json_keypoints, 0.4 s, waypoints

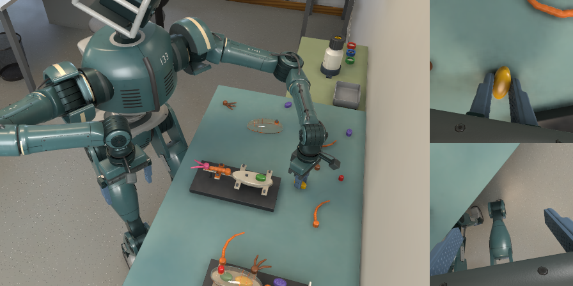R 329 -202 168, 0 -1 -100, 0 -100 1, 110. L 520 291 15, 0 0 -100, 16 -99 0, 21. Base. Camera 1000 -435 1014, -56 44 -71, 61 79 1
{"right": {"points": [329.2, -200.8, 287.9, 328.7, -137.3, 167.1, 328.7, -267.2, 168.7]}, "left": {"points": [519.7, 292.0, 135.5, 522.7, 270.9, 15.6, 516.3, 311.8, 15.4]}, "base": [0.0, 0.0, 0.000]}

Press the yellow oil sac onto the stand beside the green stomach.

{"right": {"points": [328.6, -202.6, 287.3, 328.6, -137.5, 167.4, 328.6, -267.5, 167.3]}, "left": {"points": [520.3, 289.9, 142.5, 521.2, 275.8, 22.4, 516.5, 305.3, 22.6]}, "base": [-0.4, -0.3, 0.000]}
